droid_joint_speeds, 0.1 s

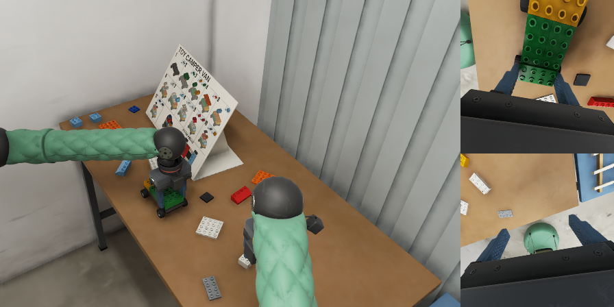R joints 63 36 -63 108 -108 106 -115, 732 -105 256, 0 0 -100, 0 -100 0, 110. L joints 27 44 -34 105 52 -101 135, 709 344 55, 0 0 -100, 99 17 0, 62. Torso joints 728. Base. Camera 407 -499 993, 38 66 -65, 89 -46 5

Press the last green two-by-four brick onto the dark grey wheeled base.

[0.00, 0.00, 0.00, -0.01, 0.00, 0.00, 0.00, 0.00, 0.02, -0.02, -0.01, -0.04, -0.01, 0.01, -0.02, 0.52, 0.000, 0.000, 0.000, 0.00]
